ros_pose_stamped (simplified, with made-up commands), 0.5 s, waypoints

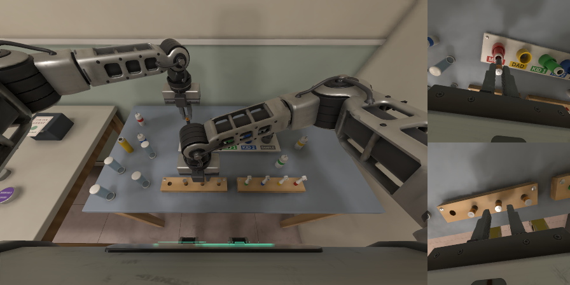R 295 41 81, 0 0 -100, -1 -100 0, 31. L 504 100 162, 0 0 -100, 0 -100 0, 13. Base. Head 0 54. Camera 113 0 537, 58 0 -81, 0 -100 0
right_pose: {position: {x: 0.2947, y: 0.0409, z: 0.0809}, orientation: {x: 1.000, y: -0.003, z: 0.002, w: 0.000}}
right_gripper: {position: 0.0315}
left_pose: {position: {x: 0.5040, y: 0.1004, z: 0.1618}, orientation: {x: -1.000, y: 0.001, z: -0.002, w: 0.000}}
left_gripper: {position: 0.0128}
base: {forward: 0.0000, left: 0.0000, turn_left: 0.000}
head: {pan: 0.001, tilt: 0.950}

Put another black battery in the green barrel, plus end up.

right_pose: {position: {x: 0.2934, y: 0.0416, z: 0.0590}, orientation: {x: 1.000, y: -0.002, z: 0.002, w: 0.000}}
right_gripper: {position: 0.0095}
left_pose: {position: {x: 0.5050, y: 0.1016, z: 0.1301}, orientation: {x: -1.000, y: 0.001, z: -0.006, w: 0.004}}
left_gripper: {position: 0.0091}
base: {forward: -0.0001, left: -0.0001, turn_left: 0.000}
